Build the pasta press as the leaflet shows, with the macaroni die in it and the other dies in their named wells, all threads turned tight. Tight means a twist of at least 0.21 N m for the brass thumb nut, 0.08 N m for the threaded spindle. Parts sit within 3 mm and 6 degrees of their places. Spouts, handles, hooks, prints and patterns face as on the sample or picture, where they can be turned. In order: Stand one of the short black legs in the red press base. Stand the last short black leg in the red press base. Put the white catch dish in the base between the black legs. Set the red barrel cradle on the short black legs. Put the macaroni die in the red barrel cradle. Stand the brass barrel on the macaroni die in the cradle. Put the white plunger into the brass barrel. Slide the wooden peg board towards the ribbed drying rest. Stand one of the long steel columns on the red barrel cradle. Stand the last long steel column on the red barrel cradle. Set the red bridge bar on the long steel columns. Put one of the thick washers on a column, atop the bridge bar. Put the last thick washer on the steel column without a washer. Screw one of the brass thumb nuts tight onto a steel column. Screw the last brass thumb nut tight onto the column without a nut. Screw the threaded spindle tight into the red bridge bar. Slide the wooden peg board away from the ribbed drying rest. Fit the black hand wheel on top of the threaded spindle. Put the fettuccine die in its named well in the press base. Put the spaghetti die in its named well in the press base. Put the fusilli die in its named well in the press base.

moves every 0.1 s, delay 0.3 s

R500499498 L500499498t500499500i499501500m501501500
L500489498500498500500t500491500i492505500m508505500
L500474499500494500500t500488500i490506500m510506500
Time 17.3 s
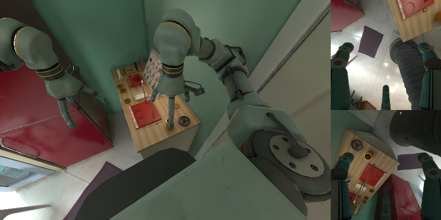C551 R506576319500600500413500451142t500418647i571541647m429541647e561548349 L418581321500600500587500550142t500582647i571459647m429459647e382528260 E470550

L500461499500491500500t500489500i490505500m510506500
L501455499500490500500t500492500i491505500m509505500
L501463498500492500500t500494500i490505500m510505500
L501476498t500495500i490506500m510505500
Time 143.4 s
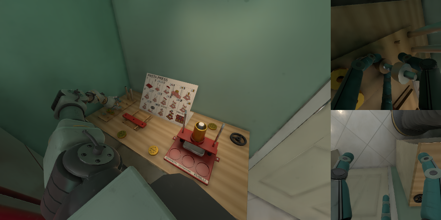C540 R618597244500600499459500591142t500418647i571541647m429541647e634557178 L402637431523577560529436571039t500538647i522493650m480494649e406560335 E544539

L504496458
L504496459
L503496464
L503496470
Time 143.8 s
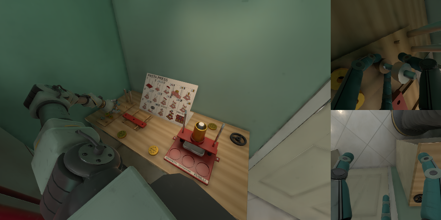C540 R618597244500600500459500591142t500418647i571541647m429541647e634557178 L403637419523577560529436571039t500538647i521492650m480493649e397551327 E544539

L502497480
hold
hold
hold
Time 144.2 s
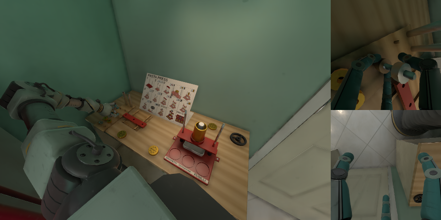C540 R618597244500600500459500591142t500418647i571541647m429541647e634557178 L404636408523577560529436571039t500538647i521492650m480493649e392545320 E544539

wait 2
Li491503497m509501497
L500495497i499500500m501500500
L499485497t500502500i501499500m499499500
L499472498t500503500i502499500m498498500
L500455502t500505500i503498499m497498499
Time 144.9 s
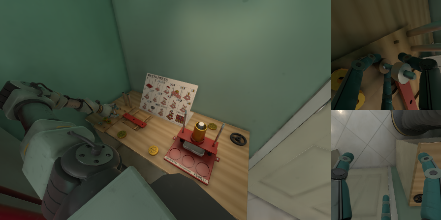C540 R618597244500600500459500591142t500418647i571541647m429541647e634557178 L404636407524577560529436571039t500538647i522492651m480493650e391544319 E544539

L501443508t500508500i507495498m492494498e504465496
L504438519t500509500i514489497m485488498e509467502
L506439531t500505500i510491497m488489498e515474511
L508447542t500499500i506494498m493493499
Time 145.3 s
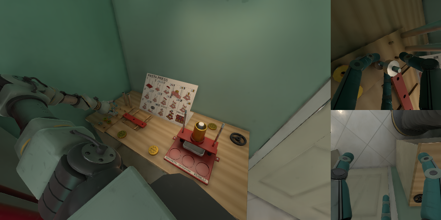C540 R618597244500600500459500591142t500418647i571541647m429541647e634558178 L404627407524577560529436571046t500542647i525490650m477492649e391539318 E544539

L509457548t500495500m499497499
L508468545t500494500i499499499
L506477536t500494500
L503485521t500495500
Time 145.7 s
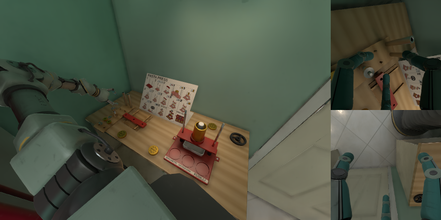C540 R618597244500600500459500591142t500418647i571541647m429541647e634557179 L406609418524577559529436571068t500547647i535481647m465481647e394529320 E544539

Lt500496500
L500495502
hold
hold
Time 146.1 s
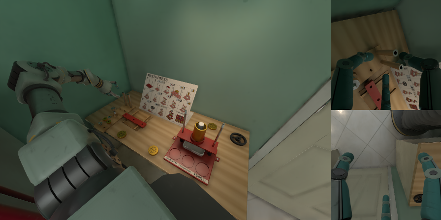C540 R618597244500600500459500591142t500418647i571541647m429541647e634557178 L407603429524577559529436571063t500540647i534481647m466480647e400532327 E544539

hold
hold
hold
Le498505500
Le496508498
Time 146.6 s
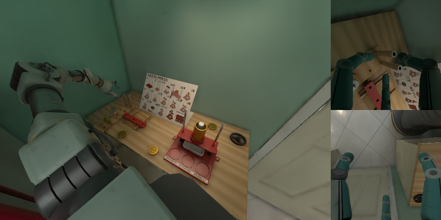C540 R618597244500600500459500591142t500418647i571541647m429541647e634557178 L407602429524577559529436571062t500539647i534481647m466480647e400533328 E544539

Le494512497
Le494513498
Le494514498
Le494514496
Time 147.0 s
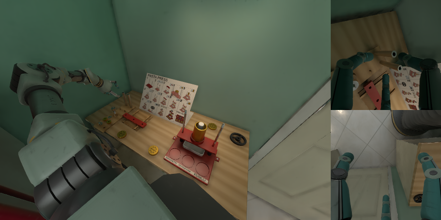C540 R618597244500600500459500591142t500418647i571541647m429541647e634557178 L407602429524577560529436571062t500539647i534480647m466480647e400534328 E544539

hold
Le496513499
Le496514499
hold
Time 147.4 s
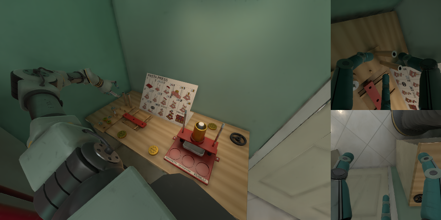C540 R618597244500600500459500591142t500418647i571541647m429541647e634557178 L407602429524577560529436571062t500539647i534480647m466480647e398537326 E544539

Le497513500
Le497514499
hold
Le498513501
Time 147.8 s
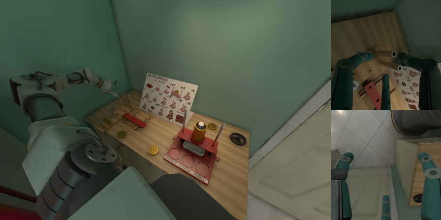C540 R618597244500600500459500591142t500418647i571541647m429541647e634557178 L407602429524577560529436571062t500539647i534480647m466480647e396541325 E544539

Le498513500
hold
Re500500500 Le499512500
hold
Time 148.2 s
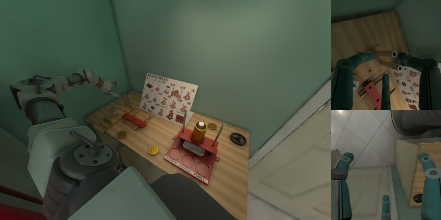C540 R618597244500600500459500591142t500418647i571541647m429541647e634557178 L407602429524577559529436571062t500539647i534480647m466480647e395544325 E544539

Re499500501 Le500513501
hold
Re500500500 Le501512501
hold
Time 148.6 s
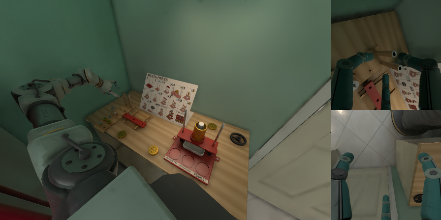C540 R618597244500600500459500591142t500418647i571541647m429541647e634557178 L407602429524577560529436571062t500539647i534480647m466480647e394548324 E544539

Le502512502
Le502512502
Le502511502
Le502509502
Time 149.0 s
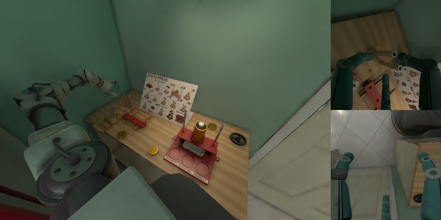C540 R618597244500600500459500591142t500418647i571541647m429541647e634557178 L408602429524577560529436571062t500539647i534480647m466480647e394551324 E544539

hold
hold
hold
hold
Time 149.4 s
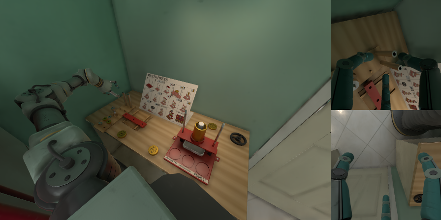C540 R618597244500600500459500591142t500418647i571541647m429541647e634557178 L407602429524577559529436571062t500539647i534480647m466480647e394553324 E544539

hold
L501497499500501501500t500499500m501501500
L506497499500507509500t500494500i496503500m505503500
L513496499500515519500
L523495499498525532500t500494500m505503500
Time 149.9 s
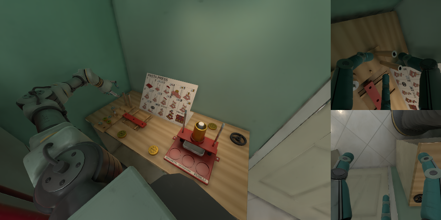C540 R618597244500600500459500591142t500418647i571541647m429541647e634557178 L407602429524577559529436571062t500539647i534480647m466480647e394554324 E544539

L530493499497533542500t500496500i496502500m504502500
L534492499494540547500t500496499i496502499m505503499
L535492500490543548500t500489497i486508496m514508495
L535493500486545547500t500499500i498501500m501501500
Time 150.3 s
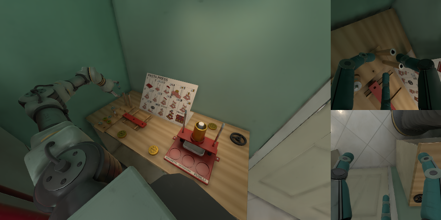C540 R618597244500600500459500591142t500418647i571541647m429541647e634557178 L411602429519581556548443566052t500533647i530483646m471483647e396553326 E544539

L535493500483547545500t500502501e546492537
Re501499501 L535493500479548543500e551488538
L535492499476548541500
L532495500474546537500t500501500
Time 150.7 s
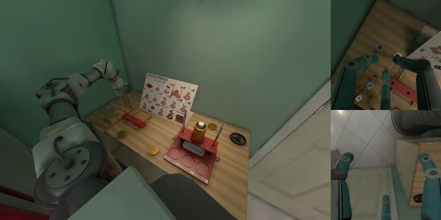C540 R618597244500600500459500591142t500418647i571541647m429541647e634557178 L421600429497589545592485536033t500525645i521488645m480488644e404551334 E544539

L526498501474542532500
L514509502480530522500
L504517503
L497517502
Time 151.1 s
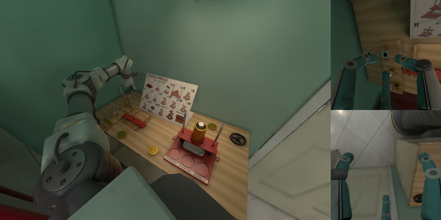C540 R618597244500600500459500591142t500418647i571541647m429541647e634557178 L431600429475592530594531483044t500530647i526485646m474485647e420548346 E544539

L497510501
hold
hold
hold
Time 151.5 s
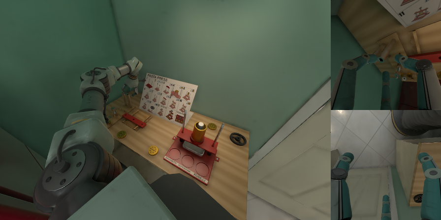C540 R618597244500600500459500591142t500418647i571541647m429541647e633557178 L433604430464591521578542454044t500530647i526485646m474485647e430547351 E544539

hold
hold
L495509501t500498499i498501499m503502499
L491518503t500493498i492504498m509505497
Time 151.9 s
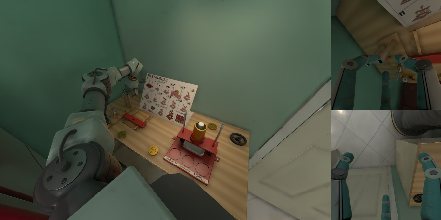C540 R618597244500600500459500591142t500418647i571541647m429541647e634557178 L433605430464591521578542454044t500530647i526485646m474485647e431548351 E544539

L489524504500499500500t500497499i497501499m503502499
L490523504t500493498i492505497m508505497
L493516502t500503501i503498501m496497501
Li504498502m495497502
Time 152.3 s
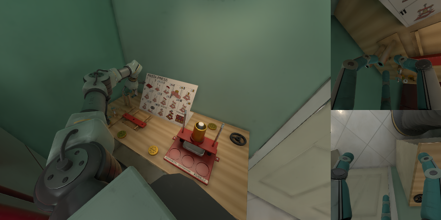C540 R618597244500600500459500591142t500418647i571541647m429541647e634557178 L432609431464591521578542454035t500527646i522487645m479488645e431549351 E544539

hold
hold
hold
hold
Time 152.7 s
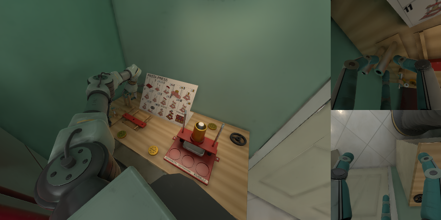C540 R618597244500600500459500591142t500418647i571541647m429541647e634557178 L430614432463591521579542455038t500528646i523487646m477487646e433552352 E544539

Li491505500m508505500
Li485509497m516509497
Li484509496m516509496
Li484510494m517509494
Li482508492m519509491
Li482506492m519507491
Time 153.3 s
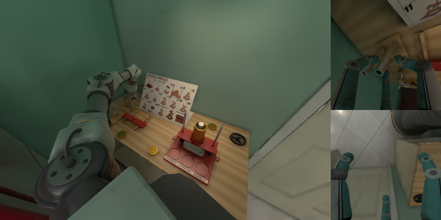C540 R618597244500600500459500591142t500418647i571541647m429541647e634557178 L430614432464591521579542455032t500529646i519489647m481489647e433552352 E544539

Li482504492
Li481503492m518503492
hold
hold
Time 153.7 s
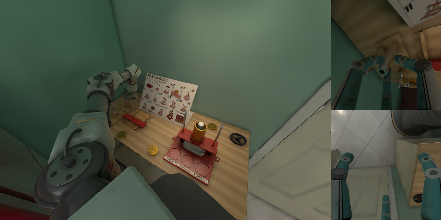C540 R618597244500600500459500591142t500418647i571541647m429541647e634557178 L429614432463591521578542455025t500529646i516496646m485496646e433552352 E544539

hold
hold
L501483498
L502466497500501500500
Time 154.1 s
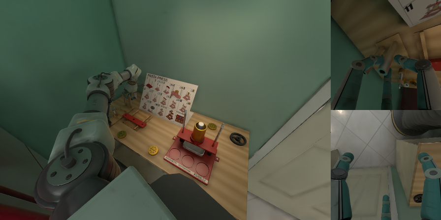C540 R618597244500600500459500591142t500418647i571541647m429541647e634557178 L429614432463591521578542455024t500529646i516496646m485496646e433552352 E544539

L510447490500503500500
L521436479500506499500
L536439465499509499500
L548448454499513499500
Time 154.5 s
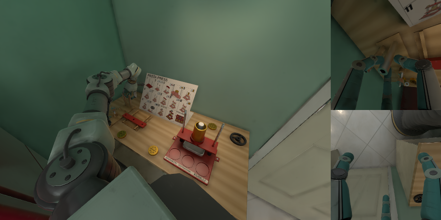C540 R618597244500600500459500591142t500418647i571541647m429541647e634557178 L430611432464591521578542454024t500529646i515496646m484496646e433550351 E544539

L556457446498515499500
L560462443498516499500
L562463442499516499500
L562463442499517499500
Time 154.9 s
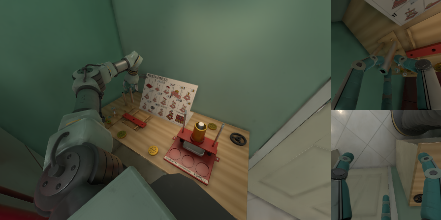C540 R618597244500600500459500591142t500418647i571541647m429541647e634557178 L439593424467591524574541447024t500529646i515496646m484496646e425543348 E544539

L562463442499517499500e509479501
L562463441499517499500e515472502
L562463441499517499500e520465502
L562462441499517500500
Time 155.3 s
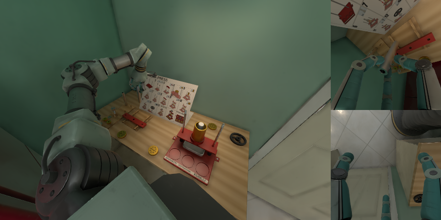C540 R618597244500600500459500591142t500418647i571541647m429541647e634557178 L458582407472592529564540435024t500529646i515496646m484496646e421539345 E544539

L561462442500517500500
L561463442500517500500e537461503
L561463442500517500500e542461502
L561463442500516500500e547460500
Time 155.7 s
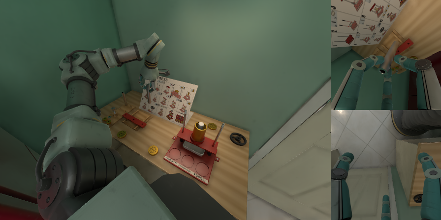C540 R618597244500600500459500591142t500418647i571541647m429541647e634557178 L478570390479592533551539423024t500529646i515496646m484496646e426530346 E544539

L561463442501516500500e551463499
L560464442501517501500
L560464443501517501500
L557468446501516501500
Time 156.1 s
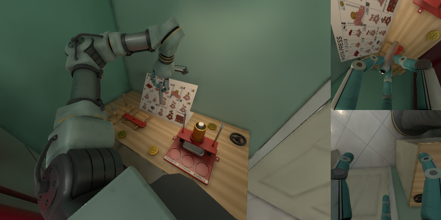C540 R618597244500600500459500591142t500418647i571541647m429541647e634557178 L498559372485592537536540416024t500529646i515496646m484496646e437517346 E544539

L545483457501512500500
L530500470501508500500
L515508484
hold
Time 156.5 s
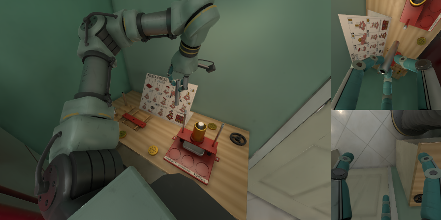C540 R618597244500600500459500591142t500418647i571541647m429541647e633557178 L517548354491591540520541411024t500529646i515496646m484496646e454506345 E544539

L500502498500501499500
L499500499
hold
hold
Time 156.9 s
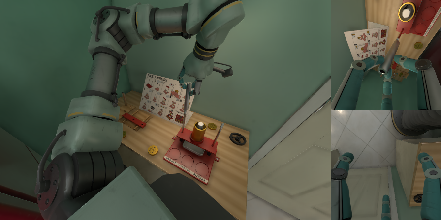C540 R618597244500600500459500591142t500418647i571541647m429541647e633557178 L525549347493591542514542410024t500529646i515496646m484497646e462504344 E544539

hold
hold
L498498500
hold
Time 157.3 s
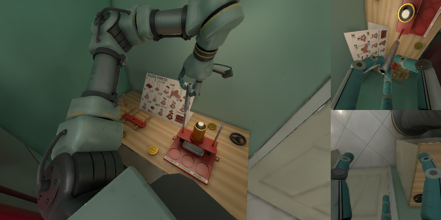C540 R618597244500600500459500591142t500418647i571541647m429541647e633557178 L525549347494591542513542410024t500529646i515496646m484497646e462504345 E544539

L498498500
hold
hold
L499498502499500500500
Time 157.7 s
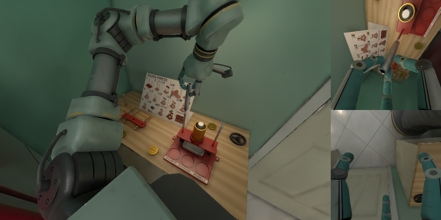C540 R618597244500600500459500591142t500418647i571541647m429541647e633557178 L525549347494591542513542410024t500529646i515496646m484497646e462504345 E544539

L499498504
L498498504
hold
hold
L499498500
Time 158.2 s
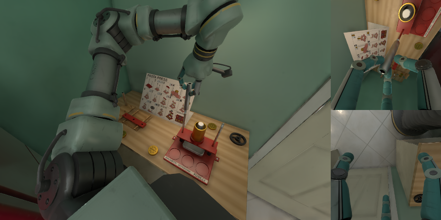C540 R618597244500600500459500591142t500418647i571541647m429541647e633557178 L525549348494591541513542410024t500529646i515496646m484497646e462505345 E544539

hold
hold
hold
L499500498499500500500
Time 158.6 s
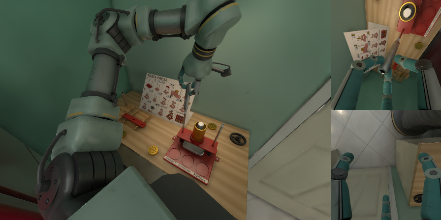C540 R618597244500600500459500591142t500418647i571541647m429541647e633557178 L525549349494591541513541410024t500529646i515496646m484497646e462505345 E544539

L499501498
L499503498
L499504499
L499505499
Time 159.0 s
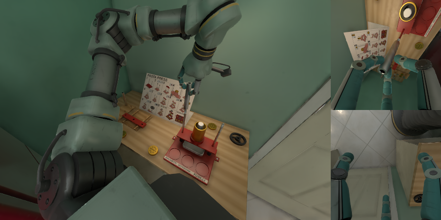C540 R618597244500600500459500591142t500418647i571541647m429541647e633557178 L525549349494591541513541410024t500529646i515496646m484497646e462505345 E544539

L499505499
L499505499
L499505499
L499505499
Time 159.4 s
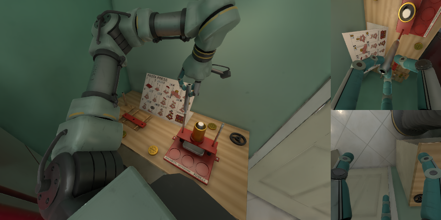C540 R618597244500600500459500591142t500418647i571541647m429541647e633557178 L525551349494591540513540410024t500529646i515496646m484497646e462506345 E544539

L499504499
L499504499
L499505499
L499505499
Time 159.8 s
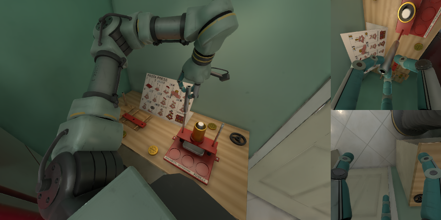C540 R618597244500600500459500591142t500418647i571541647m429541647e633557178 L525553349494591540513540409024t500529646i515496646m484497646e462507346 E544539

L499505499
L499505499
L499505499
hold
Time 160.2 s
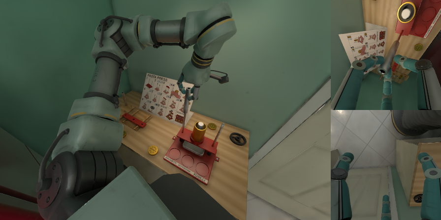C540 R618597244500600500459500591142t500418647i571541647m429541647e633557178 L525555349494591540513540409024t500529646i515496646m484497646e462508347 E544539

hold
hold
hold
L499512499
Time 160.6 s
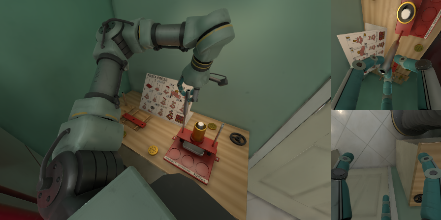C540 R618597244500600500459500591142t500418647i571541647m429541647e633557178 L525557349494591540513540410024t500529646i515496646m484497646e462510348 E544539

L499526498e505521510
L499541498
L499548499
L498553499
L498554499
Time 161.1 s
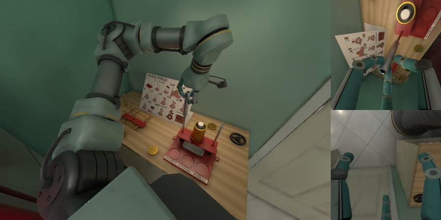C540 R618597244500600500459500591142t500418647i571541647m429541647e633557178 L525561349494591540513541410024t500529646i515496646m484497646e463512349 E544539

L499553498
L499549498
L499539498
L499528499
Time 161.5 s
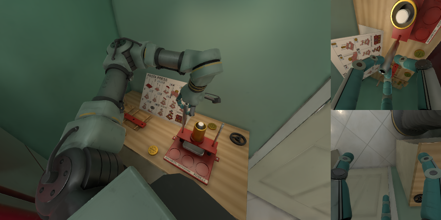C540 R618597244500600500459500591142t500418647i571541647m429541647e633557178 L525577349494591540513541410024t500529646i515496646m484497646e464522353 E544539

L499516499
hold
hold
hold
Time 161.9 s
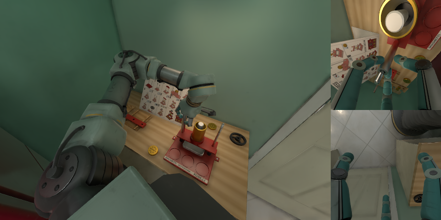C540 R618597244500600500459500591142t500418647i571541647m429541647e633557178 L525591348494591540513541410024t500529646i515496646m484497646e466531355 E544539

Li487504494m513504494
Li495501498m505501498
Lt500501500i501500500m499500500
Lt500503500i502498500m498498500
Lt500504500i502498500m498498500
Lt500505500i503497500m497497500
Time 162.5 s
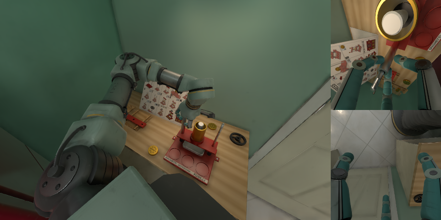C540 R618597244500600500459500591142t500418647i571541647m429541647e633557178 L525593348494591540513541410026t500529646i516497646m483497646e466532356 E544539

Lt500504500i510491500m490491500
Lt500501500i509491500m492491500
L499499499t500497500i506492500m494492500
Lt500496500
L499497498
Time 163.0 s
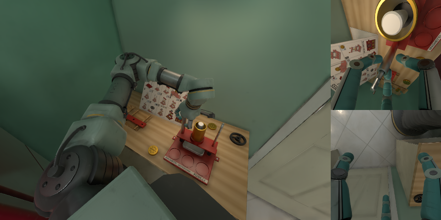C540 R618597244500600500459500591142t500418647i571541647m429541647e633557178 L525593348494591540513540410035t500534646i520493646m480493646e466532356 E544539

L500485493
L500469488
L497452483500499500500e503472493
L490444485500496500500e496468491
